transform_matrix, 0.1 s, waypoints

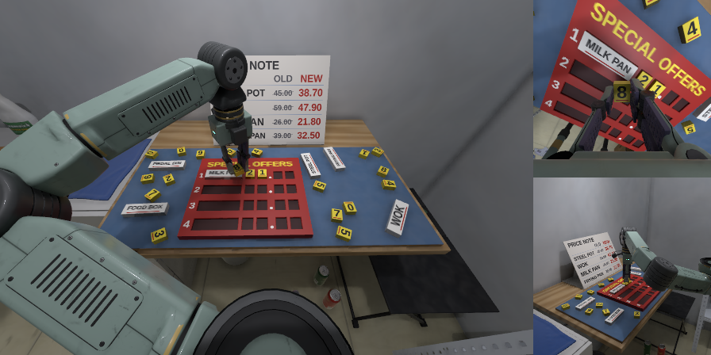R 628 118 96, 0 1 -100, 62 -79 0, 25. Base. Head 4 46. Camera 236 6 459, 69 5 -72, 8 -100 0
matrix: 0.785 0.619 0.002 0.628 0.619 -0.785 0.005 0.118 0.005 -0.003 -1.000 0.096; gripper: 0.025
base: 0.000 0.000 0.000
head: 0.076 0.800

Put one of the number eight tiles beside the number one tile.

matrix: 0.942 0.336 0.002 0.651 0.336 -0.942 -0.005 0.053 0.001 0.005 -1.000 0.095; gripper: 0.000
head: 0.081 0.799
